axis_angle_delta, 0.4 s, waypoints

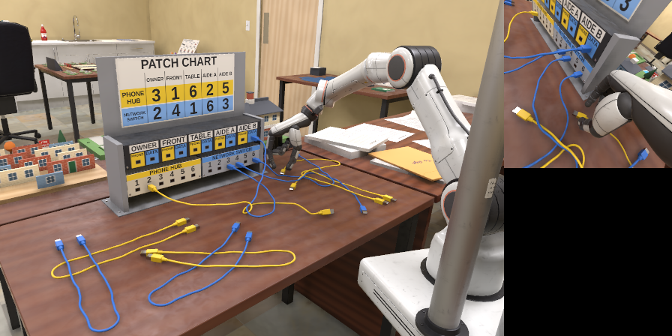R 713 196 31, -17 9 -98, 50 87 -1, 17, tips 21 40 176, 22 94 178, 9 62 104, -14 57 93, -30 56 84. Base. Camera -505 655 508, 90 -26 -36, -27 -96 2

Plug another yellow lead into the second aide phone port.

position: -0.1 0.0 -1.4; rotation: 0.58 0.23 -0.78 0.1; gripper: 1.7; thumb: 0.0 0.0 0.1; index: 0.0 -0.1 0.0; middle: -0.1 0.0 0.2; ring: 0.0 0.0 0.1; little: 0.1 0.0 0.1
base: 0.0 0.0 0.0
